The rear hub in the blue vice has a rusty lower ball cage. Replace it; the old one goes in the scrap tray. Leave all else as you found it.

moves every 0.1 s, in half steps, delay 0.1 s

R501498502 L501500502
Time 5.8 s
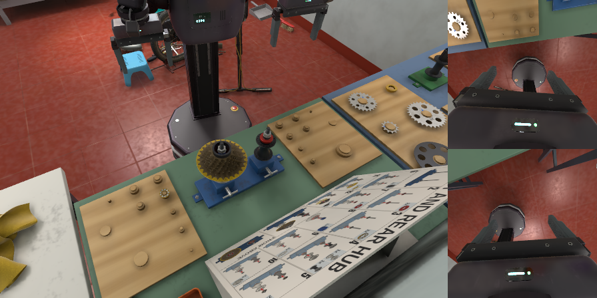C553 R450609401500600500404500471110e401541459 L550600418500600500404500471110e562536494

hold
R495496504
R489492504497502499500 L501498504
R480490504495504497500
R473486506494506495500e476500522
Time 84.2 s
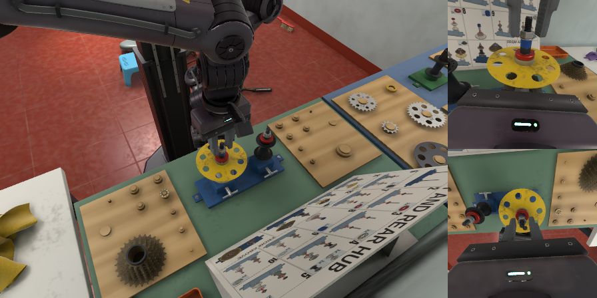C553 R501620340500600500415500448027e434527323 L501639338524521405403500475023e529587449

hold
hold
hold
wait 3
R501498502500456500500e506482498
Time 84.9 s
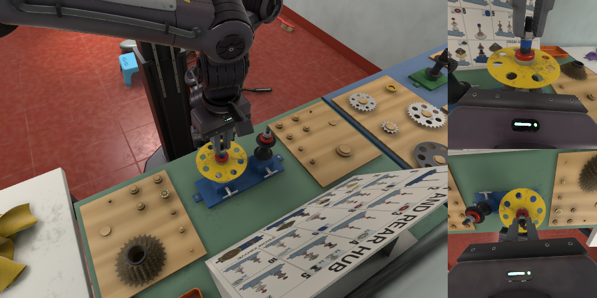C553 R501620340500600500415500448016e434527323 L501639338524521405403500475023e529587449

R501498502500412500500
R501498502500396500500
R501498502500394500500
R501498502500394500500e508470500
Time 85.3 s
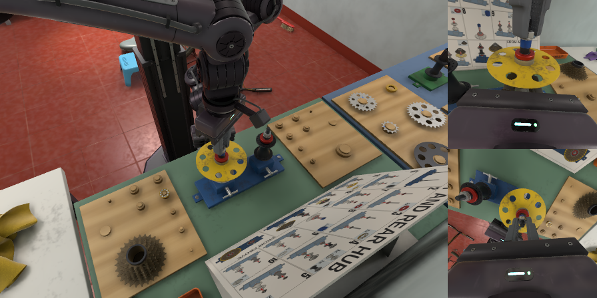C553 R501620340500600500462500408016e436521322 L501639338524521405403500475023e529587449

R501498502500394500500
R501498502500394500500
R501498502500392500500e514468504
R501498504500394500500
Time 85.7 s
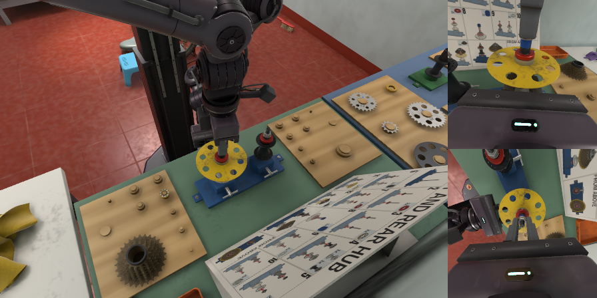C553 R501620340500600500540500408016e438515323 L501639338524521405403500475023e529587449

R501498504500394500500
R499498504500394500500e514472506
R499498504500394500500 Le497498497
R499498504500394500500
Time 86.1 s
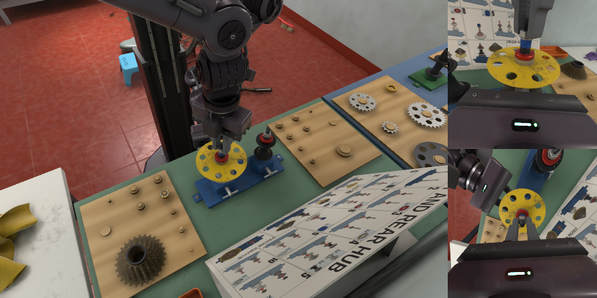C553 R501620340500600500594500466016e442508324 L501639338524521405403500475023e529587449

R499498504500394500500
R499498504500394500500
R499498504500394500500
R499498504500394500500e511484507
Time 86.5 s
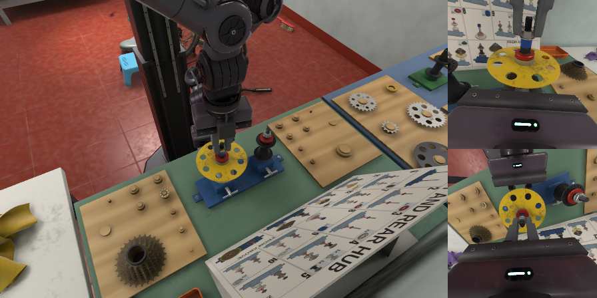C553 R501620340500600500590500544016e446502326 L501639338524521405403500475023e529587449

R497498505500394500500e500500500
R497498503500394500500e500502500
R497498503500394500500e503500501
R497498503500394500500e503500501
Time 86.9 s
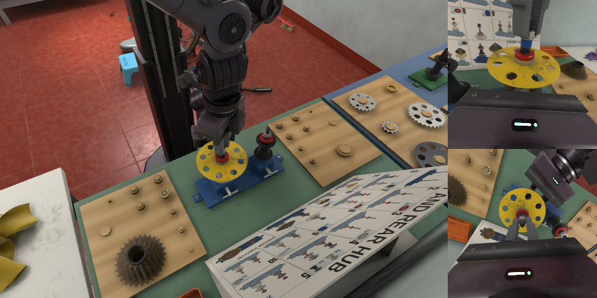C553 R501620340500600500531500595016e446501326 L502639338524521405403500475023e529587449

R497498503500394500500e505498503
R497498503500394500500e503500501
R497498503500394500500e499510498
R497498503500394500500e500502500
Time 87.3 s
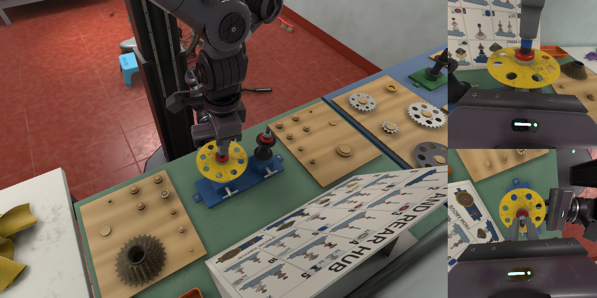C553 R501620340500600500453500588016e446501326 L502639338524521405403500475023e529587449

R499498503500400500514e500502500
R498498501500438500511e497510497
R498498501500480500500
hold
